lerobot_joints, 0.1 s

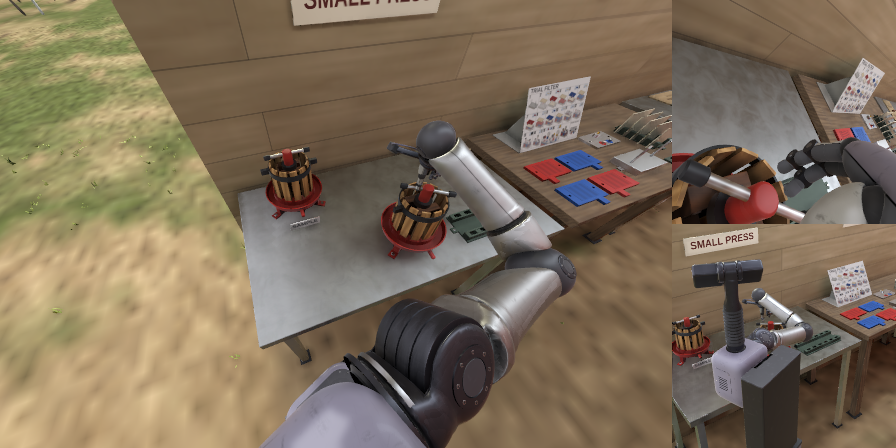R joints 133 113 70 113 -135 -104 69, 315 -542 295, 1 0 -100, 17 -99 0, 55, tips 13 10 105, 22 83 104, 6 73 105, -8 34 56. Torso joints 847. Base. Head -40 52. Camera 107 -52 713, 47 -39 -79, -64 -77 0
{"j1.pos": 132.8, "j2.pos": 112.7, "j3.pos": 69.6, "j4.pos": 113.3, "j5.pos": -134.8, "j6.pos": -104.2, "j7.pos": 69.5, "grip.pos": 68, "thumb_x.pos": 12.9, "thumb_y.pos": 10.4, "thumb_z.pos": 104.9, "index_x.pos": 22.0, "index_y.pos": 82.7, "index_z.pos": 104.0, "middle_x.pos": 5.6, "middle_y.pos": 73.1, "middle_z.pos": 105.4, "ring_x.pos": -8.4, "ring_y.pos": 33.7, "ring_z.pos": 55.8, "t1.pos": 847.4, "forward.pos": 0.0, "left.pos": 0.0, "turn_left.pos": 0.0, "pan.pos": -39.9, "tilt.pos": 52.1}

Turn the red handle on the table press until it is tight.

{"j1.pos": 132.0, "j2.pos": 112.9, "j3.pos": 79.1, "j4.pos": 114.4, "j5.pos": -132.6, "j6.pos": -110.7, "j7.pos": 64.4, "grip.pos": 76, "thumb_x.pos": 12.9, "thumb_y.pos": 3.1, "thumb_z.pos": 104.6, "index_x.pos": 19.8, "index_y.pos": 76.9, "index_z.pos": 105.7, "middle_x.pos": 5.5, "middle_y.pos": 76.6, "middle_z.pos": 105.4, "ring_x.pos": -8.4, "ring_y.pos": 33.8, "ring_z.pos": 56.4, "t1.pos": 847.2, "forward.pos": -0.1, "left.pos": 0.2, "turn_left.pos": 0.0, "pan.pos": -39.9, "tilt.pos": 52.1}
